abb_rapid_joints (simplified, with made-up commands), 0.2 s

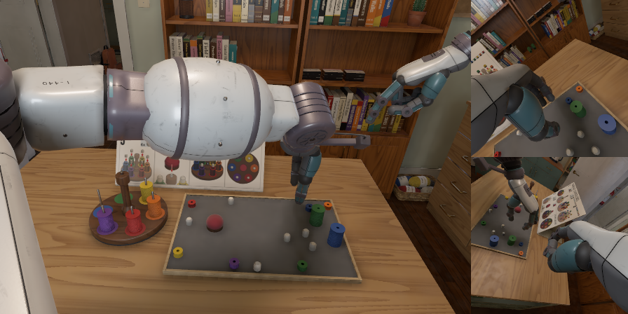R joints 131 53 -74 86 111 -78 -32, 802 -261 251, 0 0 -100, 39 92 0, 0, tips 44 96 117, 40 136 150, 8 50 80. L joints 143 34 -104 113 66 -65 71, 745 -14 114, 0 0 -100, -96 27 0, 46, tips 21 -25 153, 34 -91 155, 9 -91 155. Torso joints 280. Camera 181 204 530, 86 -10 -50, -10 -99 3
T_ROB_R: MoveAbsJ [130.7,53.4,-73.9,86.4,111.2,-78.2,-31.8], v10, fine, tool0;
T_ROB_R: g_MoveTo 0.0;
T_ROB_R: Set_thumb [44.0,95.6,117.3];
T_ROB_R: Set_index [40.1,135.8,149.8];
T_ROB_R: Set_middle [7.5,50.1,80.1];
T_ROB_L: MoveAbsJ [143.2,34.4,-104.2,112.9,65.9,-64.8,71.4], v10, fine, tool0;
T_ROB_L: g_MoveTo 45.8;
T_ROB_L: Set_thumb [21.1,-25.0,153.1];
T_ROB_L: Set_index [33.9,-91.1,154.9];
T_ROB_L: Set_middle [9.0,-91.3,154.8];
Set_torso [280.4];

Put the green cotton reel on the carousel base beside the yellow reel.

T_ROB_R: MoveAbsJ [130.8,53.4,-73.9,86.4,111.2,-78.2,-31.7], v10, fine, tool0;
T_ROB_R: Set_thumb [43.9,95.6,117.3];
T_ROB_R: Set_index [40.4,135.6,149.4];
T_ROB_R: Set_middle [7.5,49.5,80.4];
T_ROB_L: MoveAbsJ [142.4,30.2,-104.2,111.8,64.4,-65.5,74.9], v200, fine, tool0;
T_ROB_L: g_MoveTo 46.0;
T_ROB_L: Set_thumb [21.2,-24.8,153.1];
T_ROB_L: Set_index [33.8,-91.2,154.9];
T_ROB_L: Set_middle [9.0,-91.3,154.7];
